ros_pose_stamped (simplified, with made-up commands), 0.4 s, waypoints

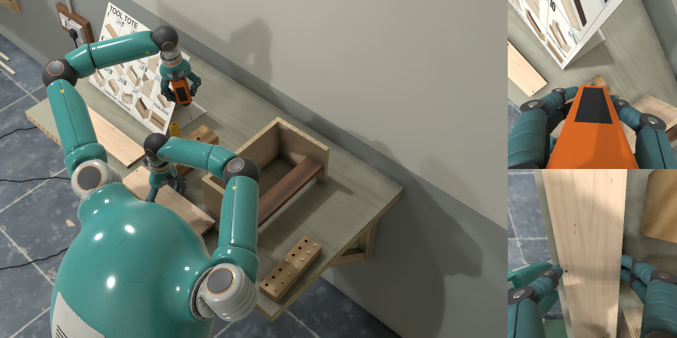R 285 259 23, -1 0 -100, 100 1 -1, 79, tips 0 -51 146, 12 45 147, -12 45 147. L 499 387 224, 15 1 -99, 77 -63 11, 35, tips 0 26 145, 12 -26 146, -12 -26 146. Base. Camera -421 -826 1605, 46 46 -76, 68 -73 -3
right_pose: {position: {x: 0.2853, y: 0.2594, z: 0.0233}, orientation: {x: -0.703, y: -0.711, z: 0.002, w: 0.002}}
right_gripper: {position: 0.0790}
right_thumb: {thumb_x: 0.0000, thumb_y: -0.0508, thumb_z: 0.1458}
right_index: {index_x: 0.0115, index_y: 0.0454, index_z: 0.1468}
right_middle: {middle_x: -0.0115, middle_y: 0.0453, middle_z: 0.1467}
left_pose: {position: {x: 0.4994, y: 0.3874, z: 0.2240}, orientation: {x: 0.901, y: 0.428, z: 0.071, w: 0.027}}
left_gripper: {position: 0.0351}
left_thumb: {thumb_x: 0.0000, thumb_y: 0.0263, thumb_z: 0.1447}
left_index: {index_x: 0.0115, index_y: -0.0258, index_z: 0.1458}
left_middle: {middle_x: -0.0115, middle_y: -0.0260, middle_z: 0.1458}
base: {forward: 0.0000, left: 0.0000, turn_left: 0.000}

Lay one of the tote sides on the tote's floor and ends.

right_pose: {position: {x: 0.2831, y: 0.2586, z: 0.0817}, orientation: {x: -0.721, y: -0.693, z: 0.001, w: 0.002}}
right_gripper: {position: 0.0640}
right_thumb: {thumb_x: 0.0000, thumb_y: -0.0261, thumb_z: 0.1430}
right_index: {index_x: 0.0115, index_y: 0.0259, index_z: 0.1448}
right_middle: {middle_x: -0.0115, middle_y: 0.0258, middle_z: 0.1446}
left_pose: {position: {x: 0.4990, y: 0.3871, z: 0.2254}, orientation: {x: 0.901, y: 0.428, z: 0.071, w: 0.027}}
left_gripper: {position: 0.0199}
left_thumb: {thumb_x: 0.0000, thumb_y: -0.0105, thumb_z: 0.1269}
left_index: {index_x: 0.0115, index_y: 0.0026, index_z: 0.1355}
left_middle: {middle_x: -0.0115, middle_y: 0.0048, middle_z: 0.1329}
base: {forward: -0.0001, left: 0.0000, turn_left: 0.000}
